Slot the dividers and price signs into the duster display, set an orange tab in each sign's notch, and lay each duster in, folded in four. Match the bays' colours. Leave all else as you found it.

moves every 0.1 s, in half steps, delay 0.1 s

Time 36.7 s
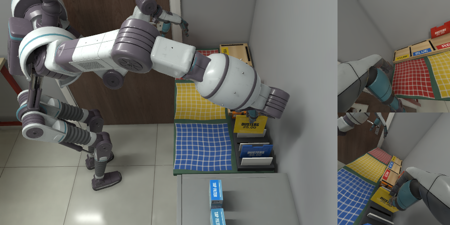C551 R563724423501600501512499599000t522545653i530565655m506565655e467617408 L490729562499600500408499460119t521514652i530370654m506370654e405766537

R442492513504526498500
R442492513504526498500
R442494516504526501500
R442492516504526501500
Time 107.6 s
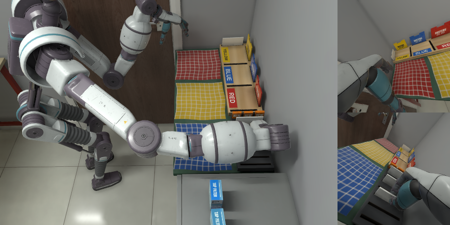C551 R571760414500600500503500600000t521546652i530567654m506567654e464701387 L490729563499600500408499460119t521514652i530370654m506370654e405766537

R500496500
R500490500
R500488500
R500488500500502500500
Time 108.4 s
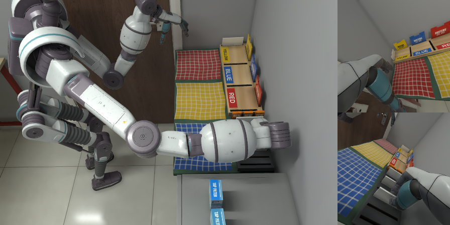C551 R571756414500600500504500600000t521546652i530567654m506567654e464700386 L490729563499600500408499460119t521514652i530370654m506370654e405766537

R500488500
R500488500
R500490500
hold
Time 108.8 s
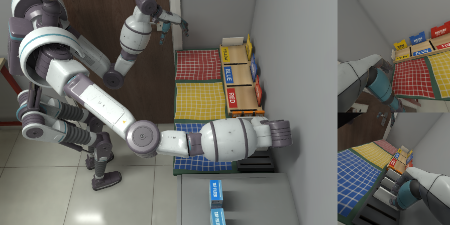C551 R571754414500600500504500600000t521547652i530567654m506567654e464699386 L490729563499600500408499460119t521514652i530370654m506370654e405766537

hold
hold
R499486502
R498470503e496482492
R498450503500500497500
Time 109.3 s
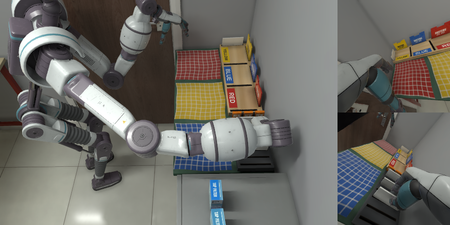C551 R571752414500600500504500600000t521547652i530567654m506567654e464699386 L490729563499600500408499460119t521514652i530370654m506370654e405766537

R497438505
R494436518
R495446538
R498468562
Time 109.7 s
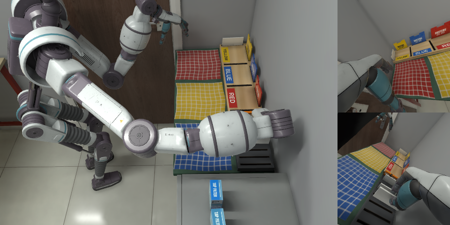C551 R570740416501600500504500600000t521547652i530567654m506567654e463694383 L490728563499600500408499460119t521514652i530370654m506370654e405766537

R499486580
R498498589
R498500592e513508516
R498500592e514504518
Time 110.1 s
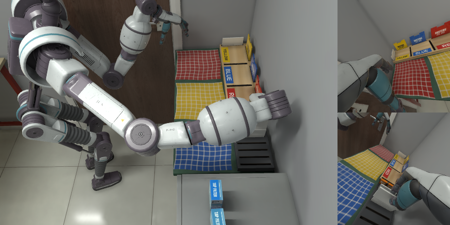C551 R569736432501600499504501600000t521547652i530567654m506567654e465695385 L490729563499600500408499460119t521514652i530370654m506370654e405766537

R497498594
R496500593
R498500592
R498500592
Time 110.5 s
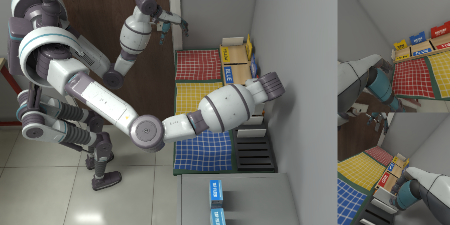C551 R569736452501600499504501600000t521547652i530567654m506567654e468697390 L490729563499600500408499460119t521514652i530370654m506370654e405766537

R498502592
R501502592
R503504593e526508543
R503506593e528504544
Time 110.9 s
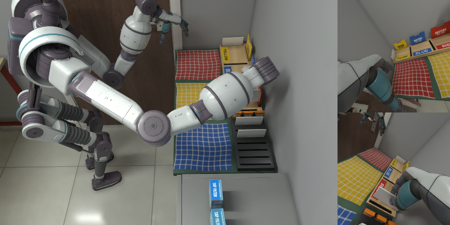C551 R569737472501600499504501600000t521547652i530567654m506567654e473701398 L490729563499600500408499460119t521514652i530370654m506370654e405766537

R504508591
R504508591
R506508592
R506508592
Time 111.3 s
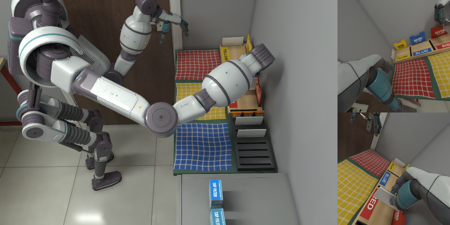C551 R569738492500600499504501600000t521547652i530567654m506567654e479702409 L490729563499600500408499460119t521514652i530370654m506370654e405766537

R506508592
R504506591e523502558
R504508591e522500559
R504508591e521502564
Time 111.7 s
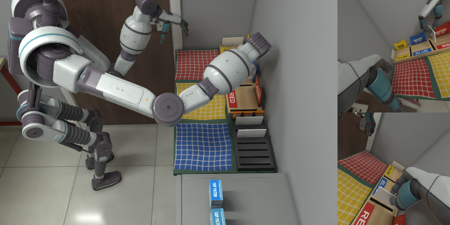C551 R570740512500600499504501600000t521547652i530567654m506567654e484704422 L490729563499600500408499460119t521514652i530370654m506370654e405766537

R504508594i500492497m501494496e520502565
R506506592
R504510591
R505510589
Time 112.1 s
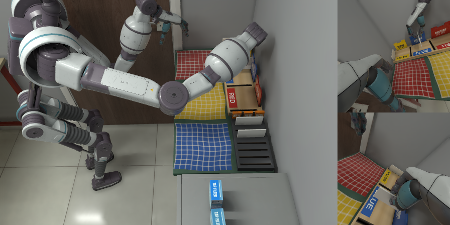C551 R571742531500600499504501600000t522547652i530567654m506567654e489704437 L490729563499600500408499460119t521514652i530370654m506370654e405766537

R503514586
R503524566
R502534546
R503538524
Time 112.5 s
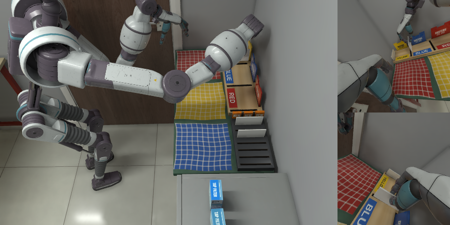C551 R572745549500600499504501600000t522547652i530567654m506567653e491705452 L490729563499600500408499460119t521514652i530370654m506370654e405766537

R501532513
R500518503
hold
hold
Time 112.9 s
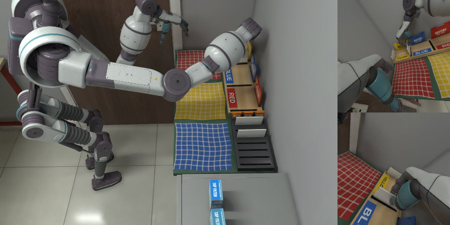C551 R573752553500600499504501600000t522547652i530567654m506567653e490708455 L491729563499600500408499460119t521514652i530370654m506370654e405766537

hold
hold
R500504500m500495498
R498508499502498501500
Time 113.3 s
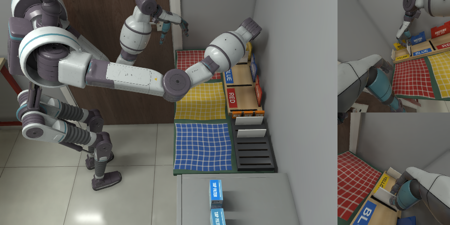C551 R573752553501600500504500600000t522547652i530567654m506567653e490708455 L490729563499600500408499460119t521514652i530370654m506370654e405766537

R496508499
R497508500
R498508499
R500508500e501496498
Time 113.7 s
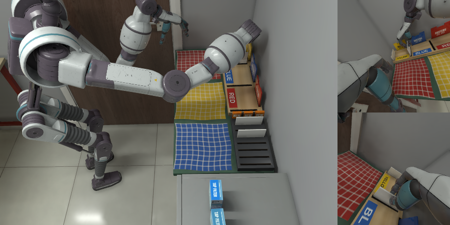C551 R572754553500600500503500600000t522547652i530567654m506567654e490709455 L490729563499600500408499460119t521514652i530370654m506370654e405766537

R500508500
R500508500
R500510500
R500508500
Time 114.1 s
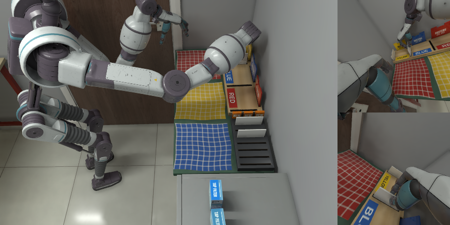C551 R572756553500600500503500600000t522547652i530567654m506567654e490709455 L490729563499600500408499460119t521514652i530370654m506370654e405766537

R500508500
R500508500
R500508500
R500510500
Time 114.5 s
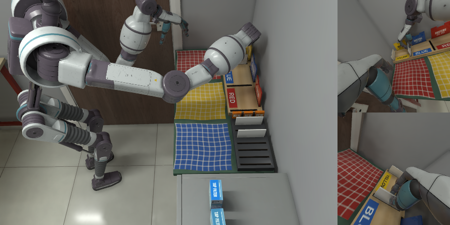C551 R572757553500600500503500600000t522547652i530567654m506567654e490709455 L490729563499600500408499460119t521514652i530370654m506370654e405766537

R500510500
R500510500
R500508500
R500508500
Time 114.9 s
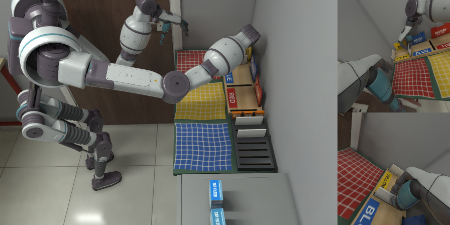C551 R572760553500600500503500600000t522547652i530567654m506567654e489710455 L490729563499600500408499460119t521514652i530370654m506370654e405766537

R500508500
R500508500
R500510500
hold
R500500500
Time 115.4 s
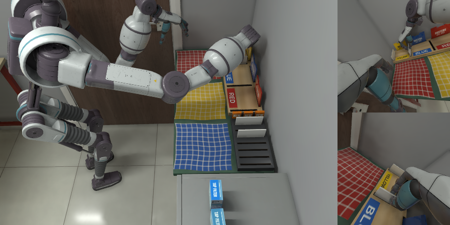C551 R572760553500600501503499600000t522547652i530567654m506567654e489711455 L490728563500600500408500460119t521514652i530370654m506370654e405766537

hold
hold
hold
hold
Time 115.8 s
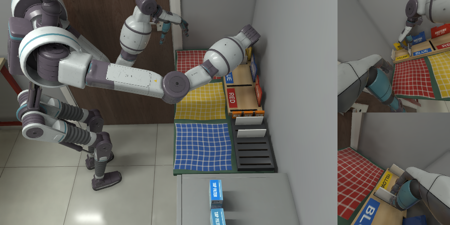C551 R572760553500600500503500600000t522547652i530567654m506567654e489711455 L490729563499600500408499460119t521514652i530370654m506370654e405766537

hold
R500502500t501507498i500496499m500497499
Rt499500500i500499500m500499500
Rt500499500i500501500m500501500
hold
Rt500500499i500501500m500501500
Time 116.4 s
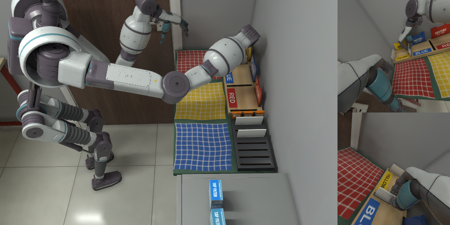C551 R572760553500600500503500600002t521545653i530568654m506568654e489711455 L490728563499600500408499460119t521514652i530370654m506370654e405766537

Rt500499500i500501500m500502500
Rt500496500i500504500m500504500
hold
Ri500504500m500504500
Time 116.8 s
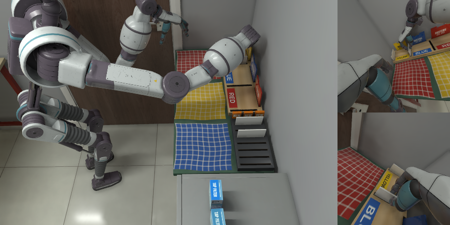C551 R572760553500600500503500600006t521544652i530570654m506570654e489711455 L490729563499600500408499460119t521514652i530370654m506370654e405766537

Ri500503500m500503500
hold
Ri500502500
hold
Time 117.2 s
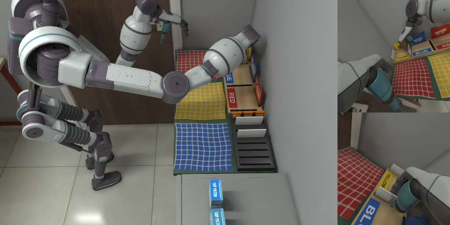C551 R572760553500600500503500600013t521541652i530574654m506575654e489711455 L490729563499600500408499460119t521514652i530370654m506370654e405766537

hold
R500488500t500496500i500504500m500504500
R500472500t500496500
R500452500t500497500m500504500
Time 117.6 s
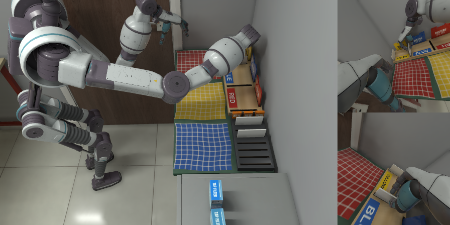C551 R572759553500600500503500600017t521539652i530577654m506577654e489711455 L490729563499600500408499460119t521514652i530370654m506370654e405766537

R500444497499500502500
R499448477
R498458457
R499476433t500499501
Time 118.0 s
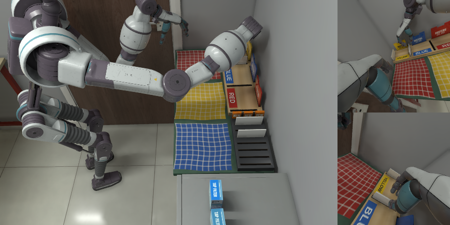C551 R572748550500600500503500600021t521537652i530579654m506579654e490707453 L490729563499600500408499460119t521514652i530370654m506370654e405766537

R498488420e490498431
R498496413e488498428
R498494413
R495496413
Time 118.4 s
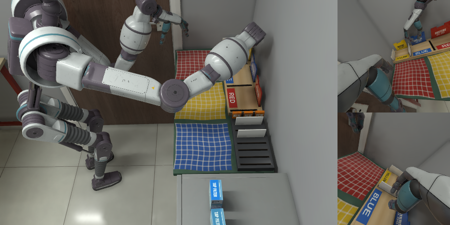C551 R571745532500600500503500600022t521536653i530579654m506580654e489706439 L490729563499600500408499460119t521514652i530370654m506370654e405766537

R495496413
R497496414
R497494414
R497496414e480490442
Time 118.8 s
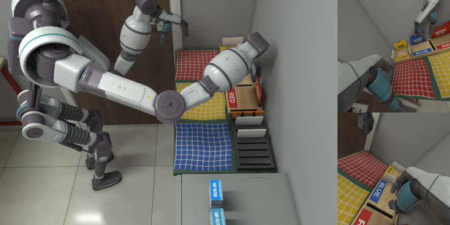C551 R571744514500600500503500600022t521536653i530579654m506580654e485706426 L490728563500600500408499460119t521514652i530370654m506370654e405766537

R498494413
R498494413
R497496414
R500498414
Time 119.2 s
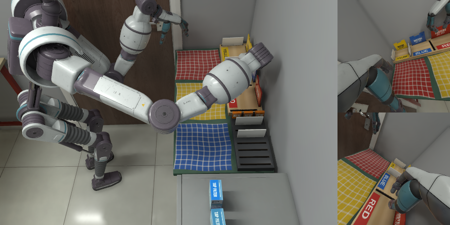C551 R570742495500600500503500600022t521536653i530579654m506580654e480705413 L490729563500600500408499460119t521514652i530370654m506370654e405766537

R503500414
R503502414e478488458
R501502412e478486458
R501500412e481488462
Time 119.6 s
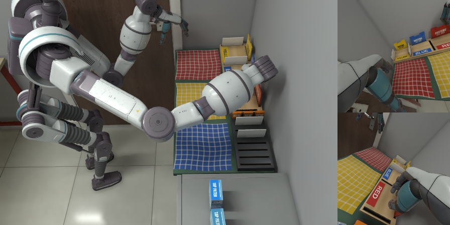C551 R570743476500600500503500600022t521536653i530579654m506580654e475703403 L490729563500600500408499460119t521514652i530370654m506370654e405766537

R501502415e480490466
R503502414
R503500414
R501500415
